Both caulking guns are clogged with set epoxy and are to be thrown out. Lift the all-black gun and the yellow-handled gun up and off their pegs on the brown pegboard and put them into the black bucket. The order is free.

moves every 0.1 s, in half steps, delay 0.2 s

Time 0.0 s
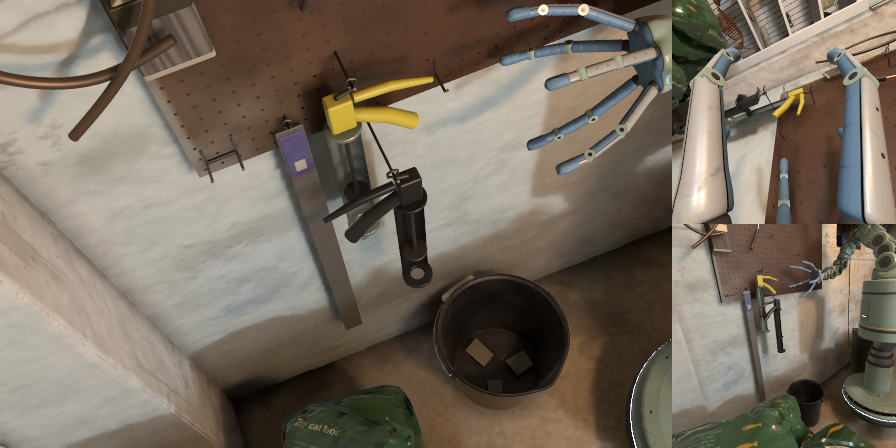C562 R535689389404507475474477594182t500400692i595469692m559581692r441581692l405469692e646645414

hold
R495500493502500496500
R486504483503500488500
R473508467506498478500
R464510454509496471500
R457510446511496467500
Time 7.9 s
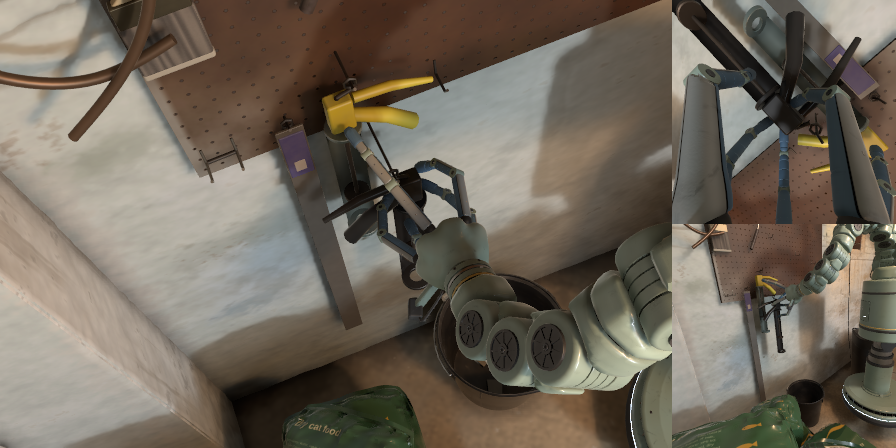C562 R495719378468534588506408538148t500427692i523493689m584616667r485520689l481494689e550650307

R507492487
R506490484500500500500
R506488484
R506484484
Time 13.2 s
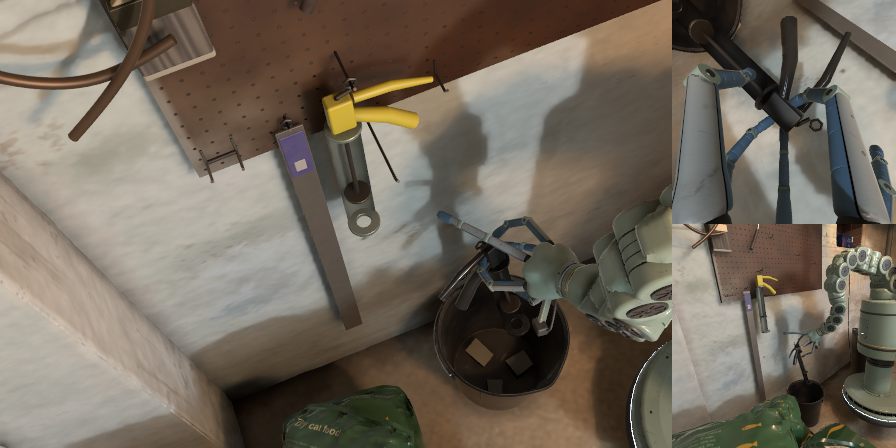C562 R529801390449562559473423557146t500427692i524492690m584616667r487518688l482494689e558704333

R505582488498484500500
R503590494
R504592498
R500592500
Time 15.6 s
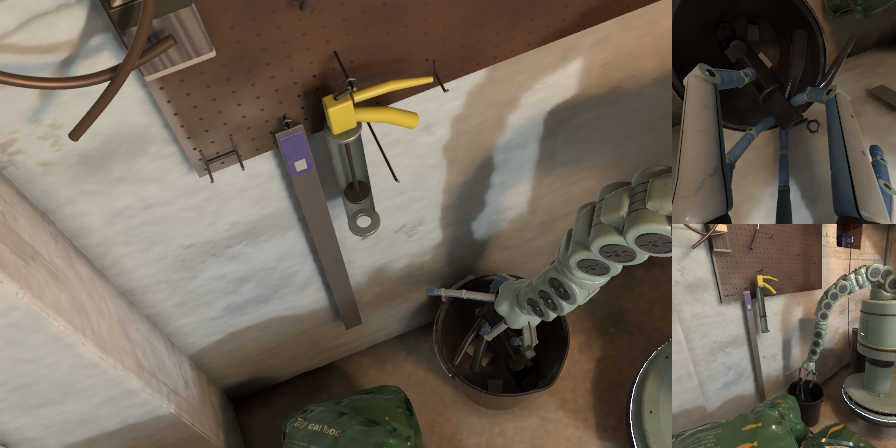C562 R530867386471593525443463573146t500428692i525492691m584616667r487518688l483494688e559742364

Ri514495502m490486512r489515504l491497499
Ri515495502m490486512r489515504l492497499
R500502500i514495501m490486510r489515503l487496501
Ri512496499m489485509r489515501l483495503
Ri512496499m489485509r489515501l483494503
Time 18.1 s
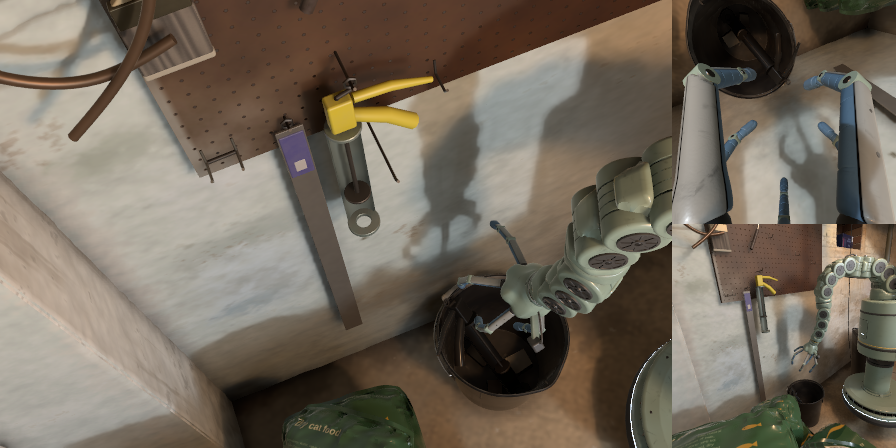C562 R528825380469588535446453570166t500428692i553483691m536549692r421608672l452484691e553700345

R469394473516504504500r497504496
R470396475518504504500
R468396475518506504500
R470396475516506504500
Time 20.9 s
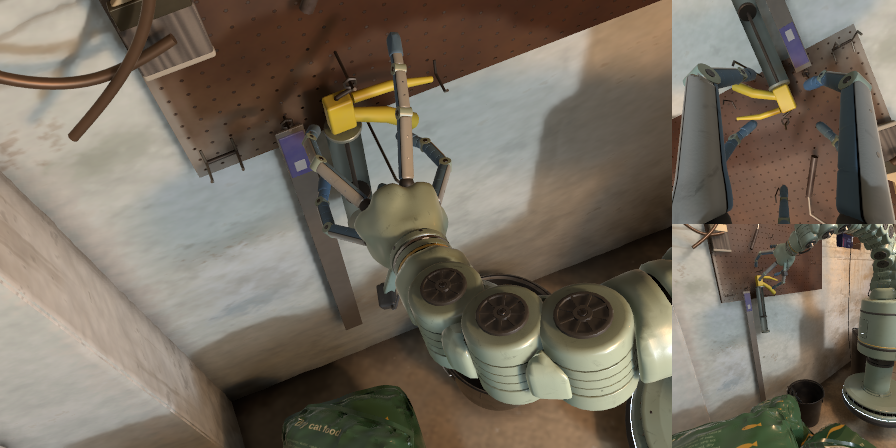C562 R482679368469535588471408527171t500428692i553483691m535549691r416615666l452484691e557642302

hold
R492508517502500502500
R486514537
R483520553
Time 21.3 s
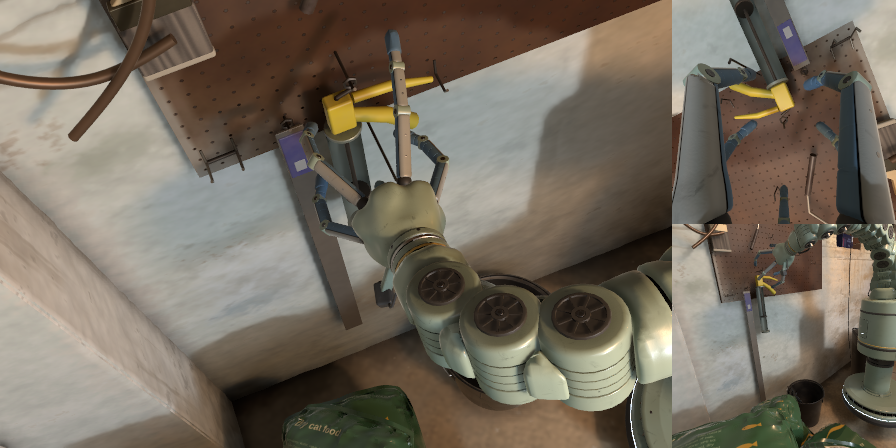C562 R481679368468535588472408526171t500428692i553483691m535549691r416615666l452484691e557643303

R483520555
R483520551502498500500
R484516543
R486512537
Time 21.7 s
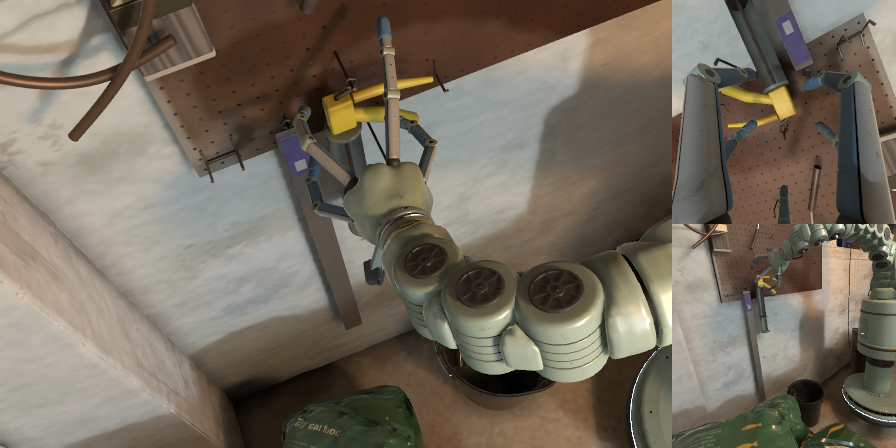C562 R478683379469534589472407526171t500428692i553483691m535549691r416615666l452484691e553647310

R489510533
R494506518
hold
R500500500
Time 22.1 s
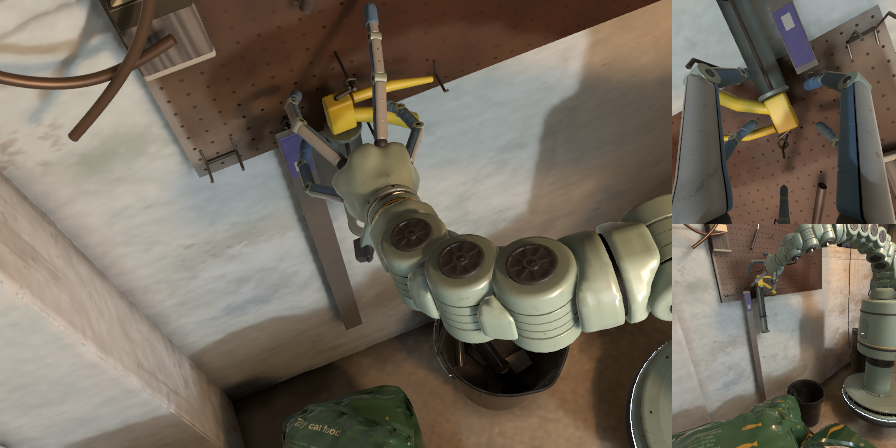C562 R475686386468533589472407525171t500428692i553483691m535549691r416615666l452484691e551649314

hold
Ri487504500m492489500l512504500
Ri491503502m493490501l507502503
Ri482506498m489485499l517505498
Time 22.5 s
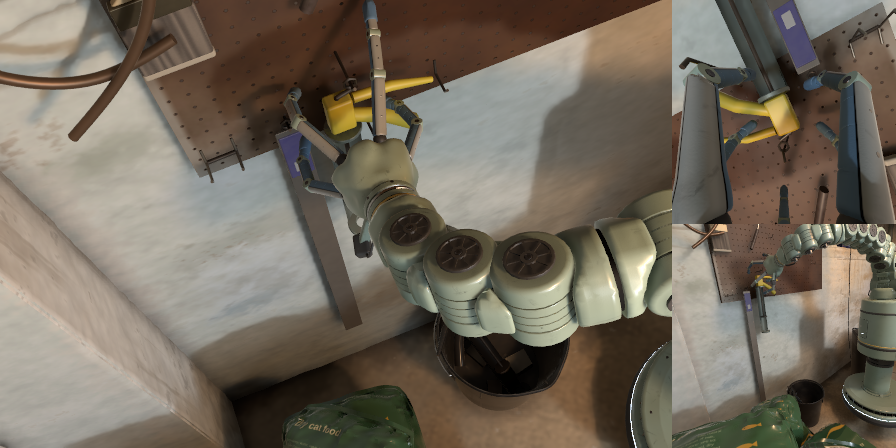C562 R475686387468533589472407525171t500428692i553483691m535548691r416615666l452484691e551649314

Ri482506497m489485498l517506497
Ri483506496m489485497l517506496
Ri486505497m491487497l514505497
Ri487504498m492489498l513504498
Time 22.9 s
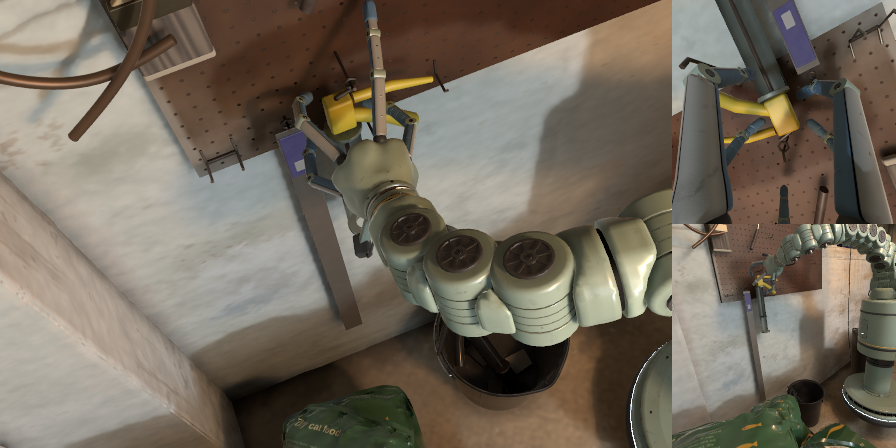C562 R475686387468533589472407525155t500428692i530490690m521530690r416615666l472491689e551649314

Ri488504498m492489498l513504497
Ri488504497m492489497l514504496
Ri488504496m493490497
Ri489503497m493492497l515505495
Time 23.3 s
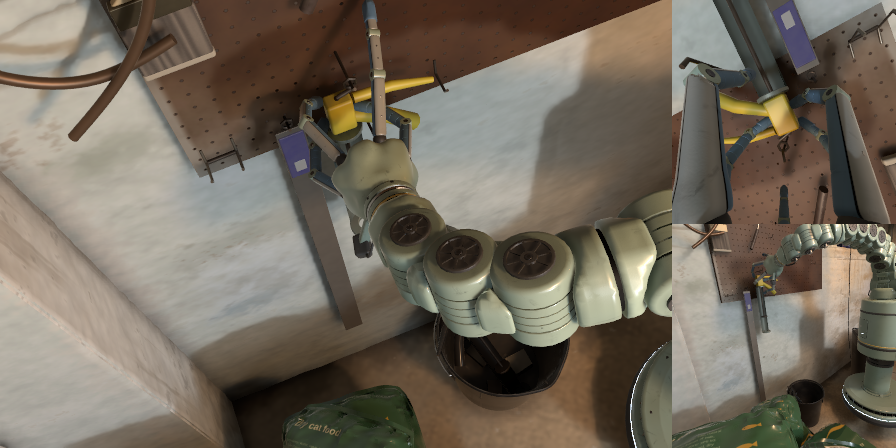C562 R475686386468533589472407524149t500427692i521493689m516522690r416615666l478493689e551649314

Ri489503497
Ri490503497m494493497
R500500500i490502497m494493498
R500496498
R499492494
R501490490
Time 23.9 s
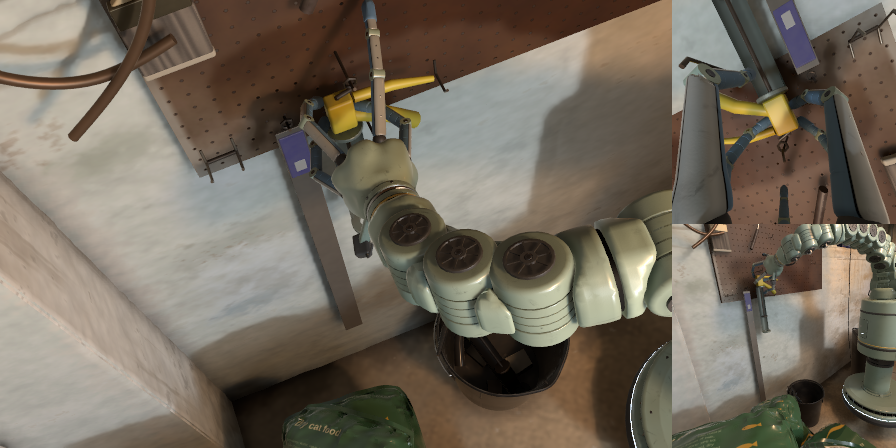C562 R475686386468533589472407525149t500427692i520493689m516522690r416615666l478493690e551649314

R504492484
R508490483
R508486483m496495498
R508482485
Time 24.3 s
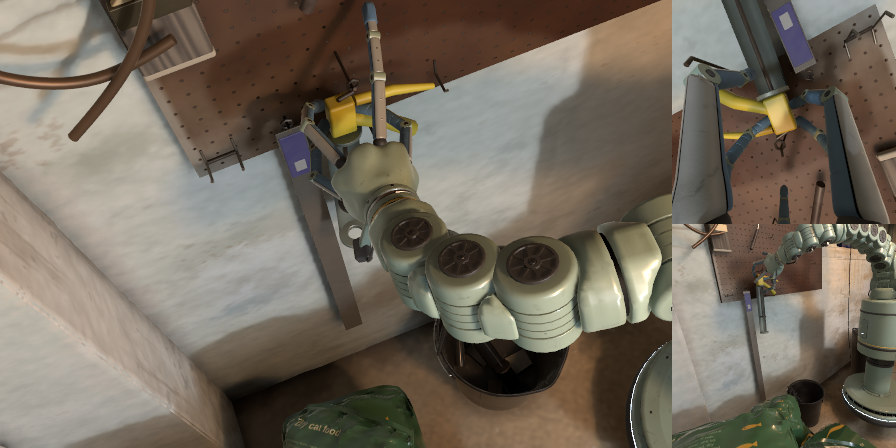C562 R475684384467533589472407525147t500427692i520493689m514520690r416615666l477493690e552648312

R508482483
R511482473
R514486463m496496498
R515492449
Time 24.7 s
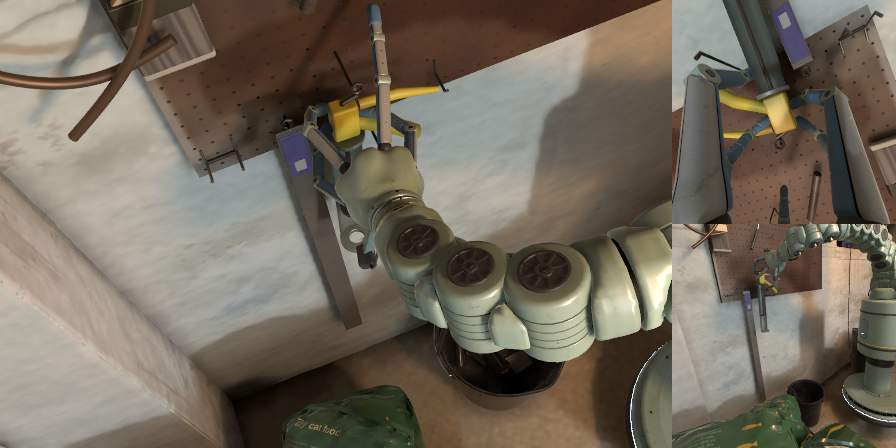C562 R477681380468533589472407525147t500427692i520493689m514519690r416615666l477493690e554645310

R518500443
R520506438
R522510438
R522512436
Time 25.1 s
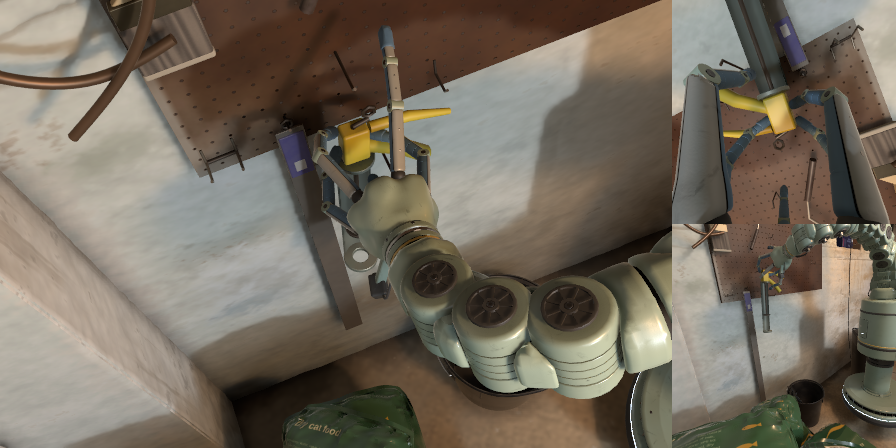C562 R480681368467533588472407524147t500427692i520493689m514519689r416615666l477493690e557644303

R522518436
R526536440498496498500
R531558451496492496500
R533580475495486493500
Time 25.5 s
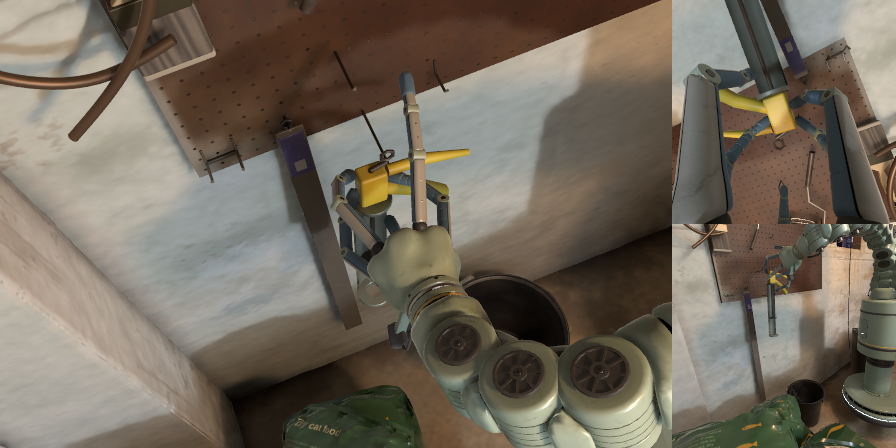C562 R485686355466533588472407524147t500427692i520493689m514519689r416615666l477493690e561644294

R528596497493482491500
R529606511493480491500
R529608513493480491500e516516522
R531604515491480491500
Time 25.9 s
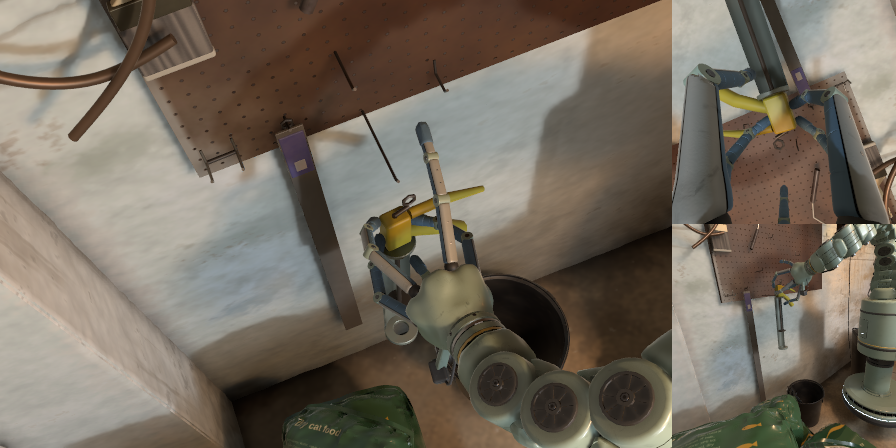C562 R491706352457538582465409523147t500427692i520493689m514519689r416615666l477493690e565645296

R530604517491480489500
R532602517491478489500
R534604519491476489500
R536600526491474489500
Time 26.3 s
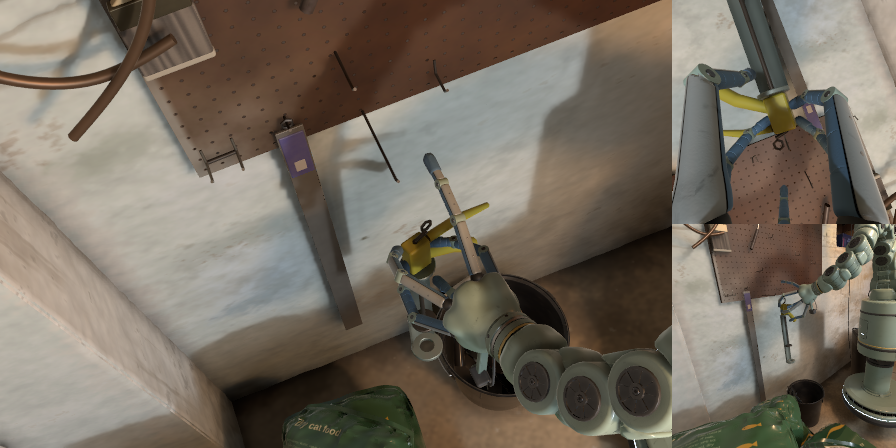C562 R497729355447544572456413521147t500427692i520493689m514519689r416615666l477493690e568651299

R537598530491474489500
R543596534491476489500
R546592541491476487500
R548588547491474487500
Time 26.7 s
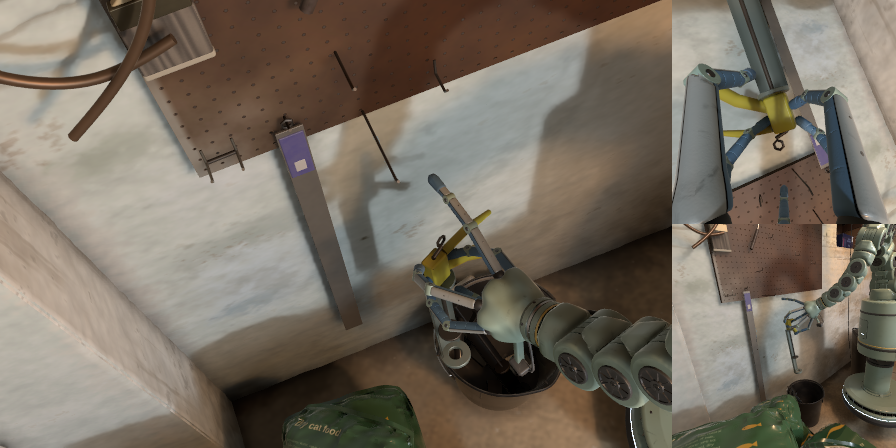C562 R504751360437551558447417516147t500428692i520493689m514519689r416615666l477493690e572664298

R549590549489472487500
R548592543487470487500
R548590543487468487500
R550586547489468487500
